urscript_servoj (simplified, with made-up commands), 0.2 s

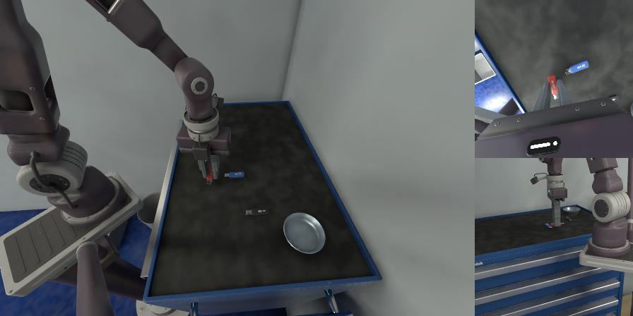R joints 28 16 4 128 -2 36 -58, 351 -157 39, 0 1 -100, 58 -82 -1, 17. Camera 170 -408 426, 51 44 -74, 65 -76 0
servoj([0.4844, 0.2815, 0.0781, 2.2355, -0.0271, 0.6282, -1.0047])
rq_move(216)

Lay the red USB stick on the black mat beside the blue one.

servoj([0.5594, 0.2996, 0.0997, 2.3204, -0.0483, 0.5273, -1.1967])
rq_move(255)
